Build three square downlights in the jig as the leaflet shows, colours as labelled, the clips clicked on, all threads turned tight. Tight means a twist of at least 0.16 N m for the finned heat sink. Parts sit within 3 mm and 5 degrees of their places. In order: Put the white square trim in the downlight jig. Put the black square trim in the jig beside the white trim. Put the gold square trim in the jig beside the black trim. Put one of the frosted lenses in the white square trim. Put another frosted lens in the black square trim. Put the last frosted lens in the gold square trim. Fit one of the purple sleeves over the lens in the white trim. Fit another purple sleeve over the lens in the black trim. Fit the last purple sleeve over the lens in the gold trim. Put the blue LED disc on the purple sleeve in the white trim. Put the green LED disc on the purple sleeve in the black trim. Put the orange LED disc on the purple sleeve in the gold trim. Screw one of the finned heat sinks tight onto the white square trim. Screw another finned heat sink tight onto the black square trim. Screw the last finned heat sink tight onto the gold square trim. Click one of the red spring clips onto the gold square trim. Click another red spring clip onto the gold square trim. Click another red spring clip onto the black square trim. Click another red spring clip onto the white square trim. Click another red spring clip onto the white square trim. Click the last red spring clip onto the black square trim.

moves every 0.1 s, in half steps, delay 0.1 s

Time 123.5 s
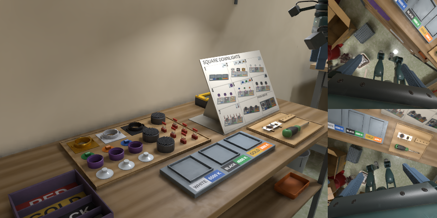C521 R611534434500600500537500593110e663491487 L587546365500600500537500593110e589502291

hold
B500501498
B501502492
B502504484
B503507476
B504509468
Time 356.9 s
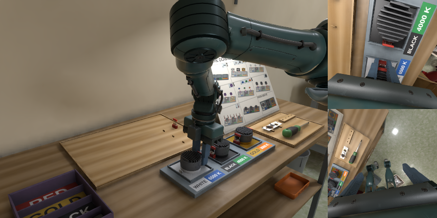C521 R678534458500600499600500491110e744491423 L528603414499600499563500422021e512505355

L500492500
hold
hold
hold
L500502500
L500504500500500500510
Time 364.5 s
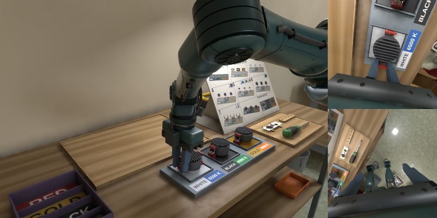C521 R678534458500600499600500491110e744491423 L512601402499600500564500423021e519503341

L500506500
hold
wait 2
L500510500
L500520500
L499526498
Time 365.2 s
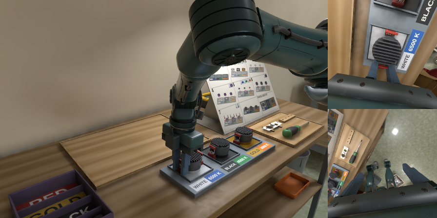C521 R679534458500600500600500491110e744491423 L512603402499600500564500423021e519503342

L499530498
L500520500
L499510498
L500500500
L500494500
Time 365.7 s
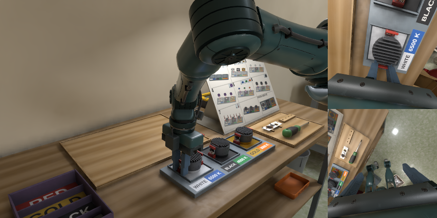C521 R679534458500600499600500491110e744491423 L512603402500600500564500423021e519503342

L500492500500500500500
hold
hold
hold
L500502500e500508497
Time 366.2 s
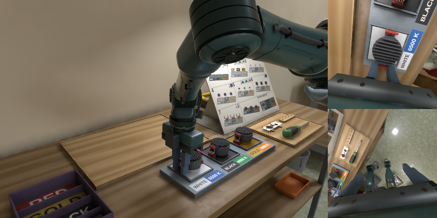C521 R678534458500600500600500491110e744491423 L512602402500600500564500423021e519503342

L500504500500500500510
L500502500500500500507
hold
hold
hold
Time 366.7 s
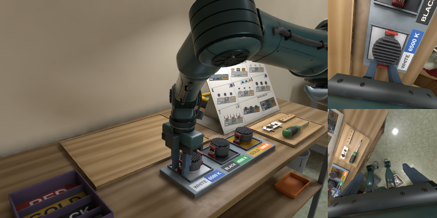C521 R678534458500600499600500491110e744491423 L512602402500600500564500423028e519504341

hold
L500480500
L500456503
L505436516
L513432536500500500507
L522452567e478506533
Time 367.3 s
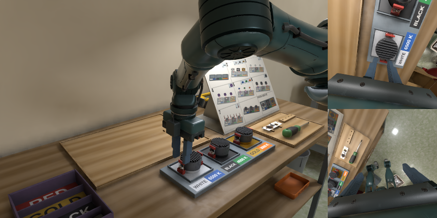C521 R679534458500600500600500491110e744491423 L513590405499600500564500423029e521500340

L530478593e454526567
L535496605500502500500e447536588
L536500607e453538601
L536500607502502499500e461542602
L536502607502504499500
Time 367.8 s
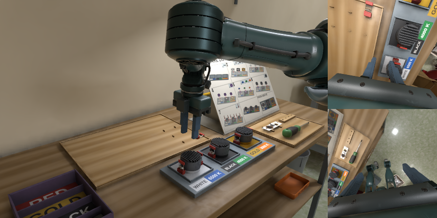C521 R679534458500600500600500491110e744490423 L522587433500600500563500422035e509509363

L535506605
L535512602500502500500
L530530589
L525548570502502499500
L514552540
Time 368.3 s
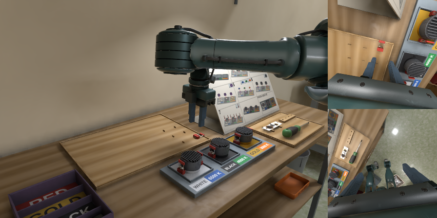C521 R679534458500600500600500491110e744490423 L531594458500600499561499421035e506520389

L505542516
L500524503501502502500
hold
hold
hold
L499510498500498500500
